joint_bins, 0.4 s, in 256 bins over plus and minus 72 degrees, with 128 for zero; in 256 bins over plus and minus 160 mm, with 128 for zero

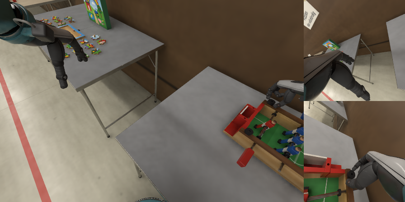R joints 100 69 -113 76 100 -32 -6, 574 -482 100, 0 0 -100, 99 16 0, 19, tips 16 23 124, 16 70 125, 6 43 74. L joints 86 59 -49 131 71 -103 61, 447 244 319, -2 0 -100, -100 0 2, 96, tips 15 12 123, 21 -106 124, 4 -106 125. Torso joints 265. Base. Camera 161 6 554, 63 5 -77, 8 -100 0

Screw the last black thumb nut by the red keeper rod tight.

103 113 168 87 166 85 34 50 128 128 128 128 128 128 128 128 128 128 128 128 128 128 128 128 255 128 128 128 128 128 128 128 128 128 128 128 128 128
